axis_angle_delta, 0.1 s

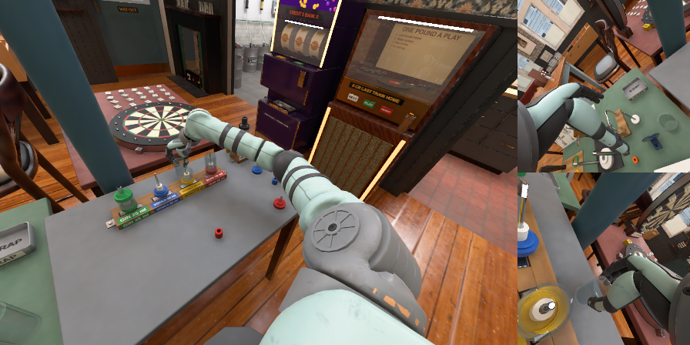R 631 -344 54, 0 0 -100, 95 30 0, 34, tips 13 16 104, 17 63 105, 3 63 105. L 516 205 284, 0 0 -100, -100 0 0, 81, tips 13 10 103, 18 -89 104, 3 -90 105. Base. Head -52 37. Camera 119 -69 515, 40 -63 -67, -78 -61 11

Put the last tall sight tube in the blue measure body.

right position: -0.1 0.1 0.7; gripper: 1.9; thumb: 0.1 1.3 -0.3; index: 0.0 -0.9 -0.1; middle: 0.0 -0.5 -0.1
left position: 0.0 0.0 0.0
